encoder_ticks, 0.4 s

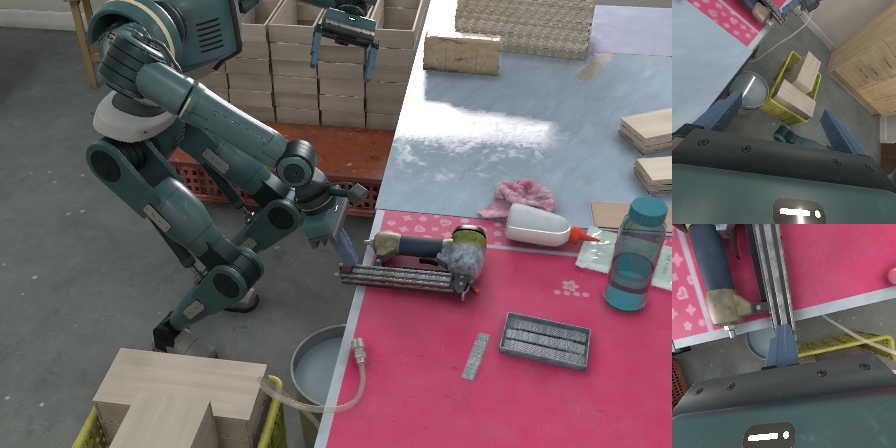R joints -59 131 27 84 -65 33 7, 571 -393 49, 40 7 -91, 17 -99 0, 0. L joints 55 41 -45 125 -94 69 16, 390 20 194, 14 -78 -60, -85 -41 33, 110. Torso joints 243. Camera 965 -1348 919, -32 73 -61, 92 38 -3
1382,3534,2352,3008,1307,2423,2133,0,2670,2509,1541,3469,980,2829,2229,110,243

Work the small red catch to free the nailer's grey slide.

1356,3533,2345,3006,1310,2420,2127,0,2674,2504,1538,3462,980,2832,2229,110,241
